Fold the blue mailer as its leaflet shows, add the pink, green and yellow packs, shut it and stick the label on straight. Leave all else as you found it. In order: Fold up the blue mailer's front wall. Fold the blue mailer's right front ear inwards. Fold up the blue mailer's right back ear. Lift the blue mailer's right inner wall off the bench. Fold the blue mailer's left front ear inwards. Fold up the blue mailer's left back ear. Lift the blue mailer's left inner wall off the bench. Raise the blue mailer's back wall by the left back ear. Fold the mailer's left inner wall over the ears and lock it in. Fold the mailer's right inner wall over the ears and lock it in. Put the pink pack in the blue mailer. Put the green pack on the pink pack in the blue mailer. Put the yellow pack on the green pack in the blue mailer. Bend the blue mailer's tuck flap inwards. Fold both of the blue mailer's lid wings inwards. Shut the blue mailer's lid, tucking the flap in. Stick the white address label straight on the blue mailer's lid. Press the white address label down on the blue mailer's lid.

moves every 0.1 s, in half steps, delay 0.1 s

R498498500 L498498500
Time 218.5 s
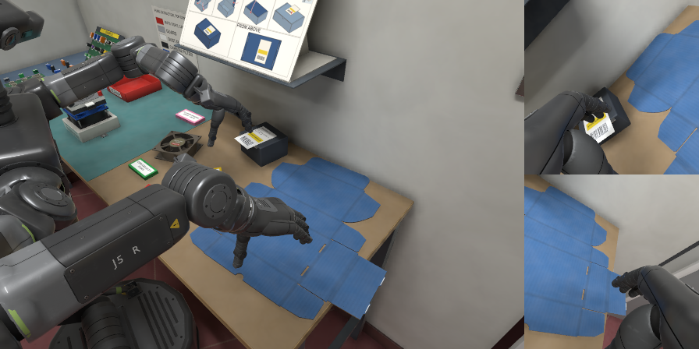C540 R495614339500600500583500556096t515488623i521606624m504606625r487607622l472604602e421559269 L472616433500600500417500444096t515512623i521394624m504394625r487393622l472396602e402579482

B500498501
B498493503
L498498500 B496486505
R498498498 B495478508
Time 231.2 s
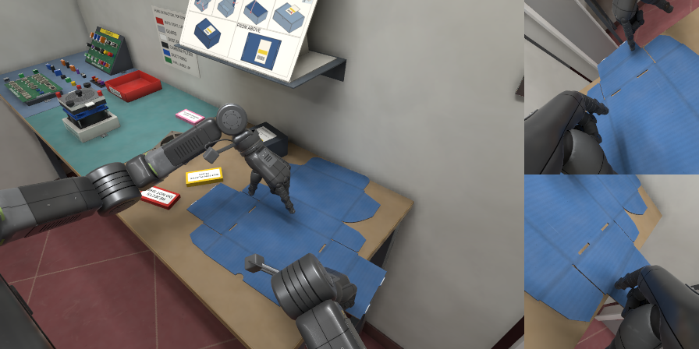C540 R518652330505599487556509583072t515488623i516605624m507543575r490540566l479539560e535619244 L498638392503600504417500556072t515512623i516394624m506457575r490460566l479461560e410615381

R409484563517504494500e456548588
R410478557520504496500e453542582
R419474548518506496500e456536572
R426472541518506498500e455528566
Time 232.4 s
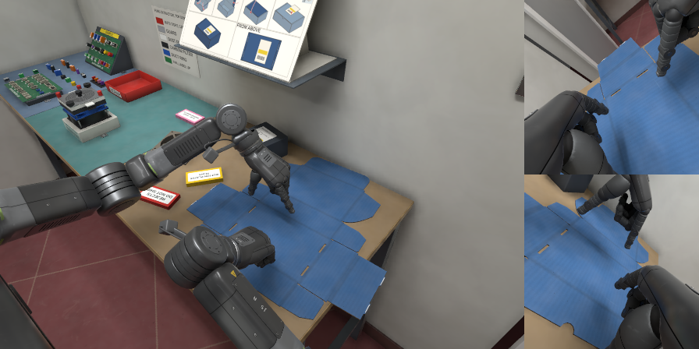C540 R486643351508599510562487578072t515488623i516605624m507543575r490540566l479539560e515635276 L497638393503600504417500556072t515512623i516394624m506457575r490460566l479461560e410615381

R500498498
hold
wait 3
R498496496
hold
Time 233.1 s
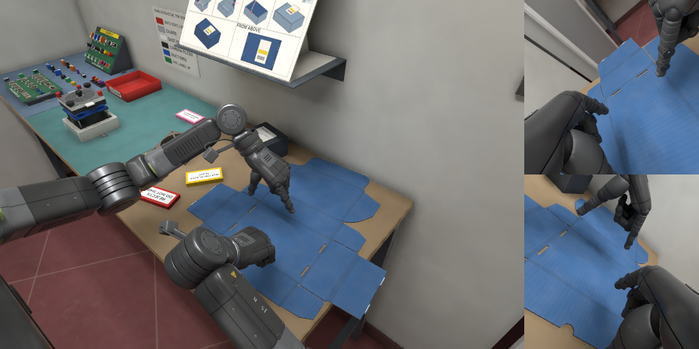C540 R486643351508599511562486578072t515488623i516605624m507543575r490540566l479539560e516635276 L497638392503600504417500556072t515512623i516394624m506457575r490460566l479461560e410615381

hold
hold
R500504500t500504501i500497501 L500512498
R500510500498500500500t500509501i499491501 L498526498
R500516500t500511501i500489501 L498536496
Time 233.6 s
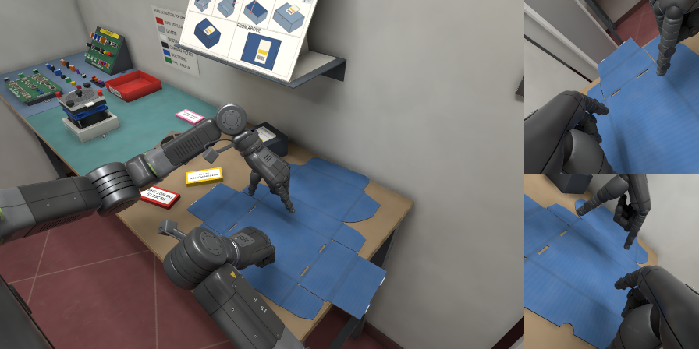C540 R486643350508599511562486578071t515488623i516605624m507543575r490540566l479539560e515635276 L498639393503600504417500556072t515512623i516394624m506457575r490460566l479461560e410615381

R500514500t500512500i500488500 L498534496
R502514500t500511496i500487491 L498534496
R502514500498498502500t500512489i500487485 L498534496
R500514500t501513485i500490487 L498530498
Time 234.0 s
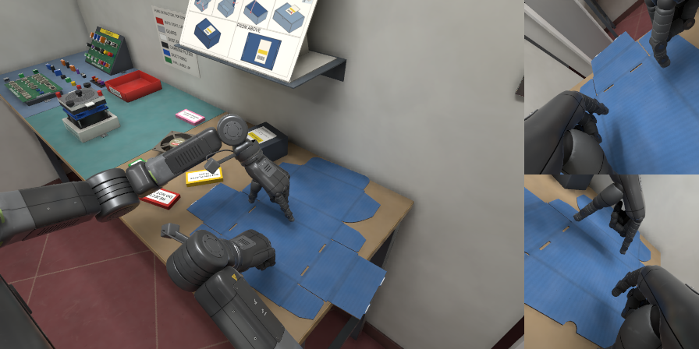C540 R486646351508599510562487578048t515503624i515589624m507543575r490540566l479539560e515636274 L497646392503600504417500556072t515512623i516394624m506457575r490460566l479461560e409619379

R500514500t501514495i500494502m500500498r500500499l500500499 L498526498
R500514500t499500497i500500498m500500499r501500500 L498524498
R500514500t500502494i500499497r500499500 L500520498
R500514500498500500500t500498493i501500491r500500501 L500518496
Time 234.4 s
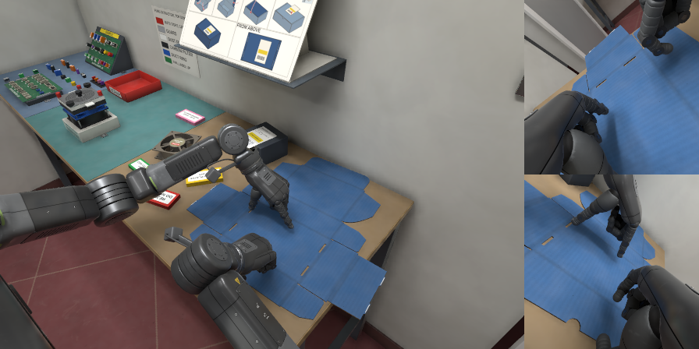C540 R486649351507599509561488578028t516518614i515579616m507543574r490540566l479539560e515637273 L497651392503600504417500556072t515512623i516394624m506457575r490460566l479461560e408621378

R500514500 L500518496
R500514500l500500501 L498520498
R500514500500500502500 L498518498
R502514500 L498516498
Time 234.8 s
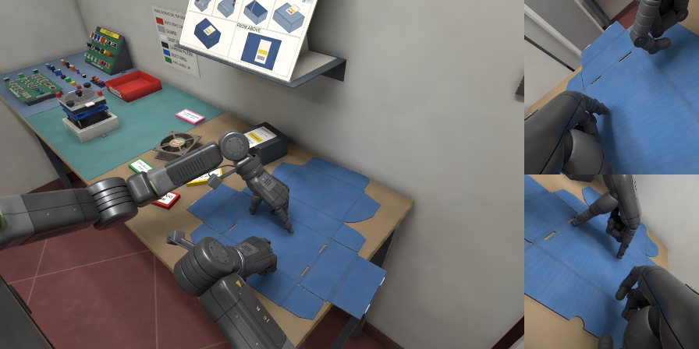C540 R486653351507599508561489579030t516516607i516578607m507543574r490540567l479539559e515637271 L497656392503600504417500556072t515512623i516394624m506457575r490460566l479461560e408623377

R502514502498500502500 L498522498
R502514502 L498526500500500502500
R502514502498500500500 L496532500t501498501
R502516502 L496538500t501497501
